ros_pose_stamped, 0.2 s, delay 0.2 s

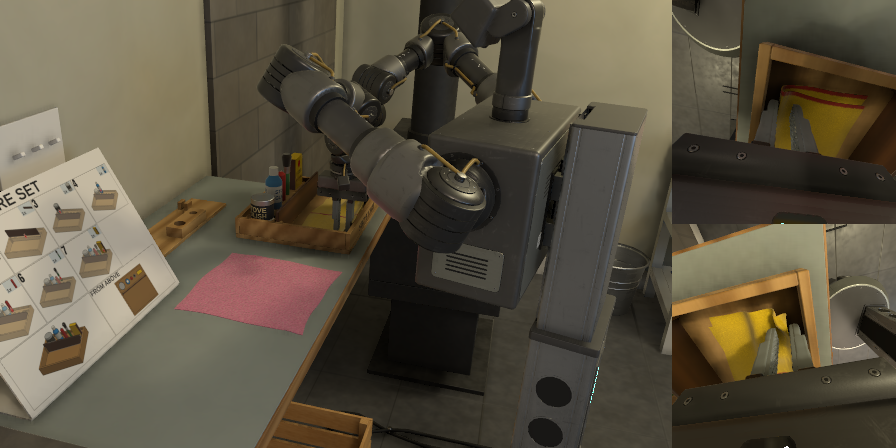R 454 -274 43, 1 -1 -100, -98 -21 0, 16. L 411 -88 40, 0 1 -100, 98 22 0, 17. Base. Camera -208 1120 638, 43 -81 -40, -88 -48 3
right_pose: {position: {x: 0.4543, y: -0.2742, z: 0.0430}, orientation: {x: 0.779, y: -0.627, z: 0.004, w: 0.001}}
right_gripper: {position: 0.0158}
left_pose: {position: {x: 0.4113, y: -0.0881, z: 0.0399}, orientation: {x: -0.626, y: -0.780, z: -0.003, w: 0.002}}
left_gripper: {position: 0.0165}
base: {forward: 0.0000, left: 0.0000, turn_left: 0.000}

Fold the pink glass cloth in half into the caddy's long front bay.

right_pose: {position: {x: 0.4539, y: -0.2716, z: 0.1052}, orientation: {x: 0.779, y: -0.627, z: 0.005, w: 0.001}}
left_pose: {position: {x: 0.4112, y: -0.0852, z: 0.1021}, orientation: {x: -0.626, y: -0.780, z: -0.003, w: 0.002}}
